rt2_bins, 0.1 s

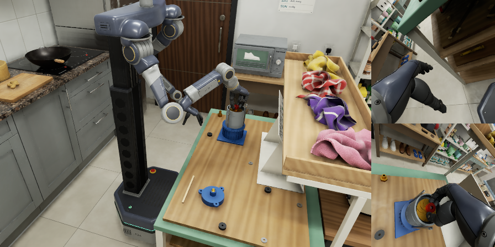R 495 12 1004, 0 -1 -100, 63 78 -1, 24, tips 14 27 124, 24 67 125, 6 65 125, -9 41 58, -22 41 52. L 191 289 669, 0 0 -100, -96 -29 0, 96, tips 15 12 123, 21 -106 124, 4 -106 125, -13 -107 122, -28 -104 102. Base. Camera 614 -1227 1655, -25 81 -53, 95 31 2

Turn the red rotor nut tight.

0 128 128 128 128 128 168 187 128 128 128 128 128 128 128 128 128 128 128 128 128 128 128 128 128 128 128 128 128 0 128 128 128 128 128 128 128 128 128 128 128 128 128 128 128 128 128 128
